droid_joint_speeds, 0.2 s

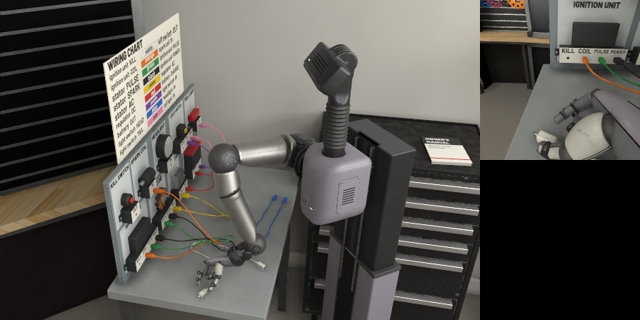R joints 106 -5 21 122 31 79 50, 447 -50 30, 62 39 -68, 54 -84 0, 17, tips 12 19 105, 13 60 105, 5 36 62, -8 34 55. Torso joints 789. Base. Camera 809 1054 1122, -35 -80 -49, -91 40 -1

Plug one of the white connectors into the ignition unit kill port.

[-0.15, -0.03, -0.06, -0.13, -0.06, 0.02, 0.03, 0.79, 0.000, 0.000, 0.000, 0.000, 0.000, 0.000, 0.000, 0.000, 0.000, 0.000, 0.000, 0.000, 0.000, 0.000, 0.000, 0.00]
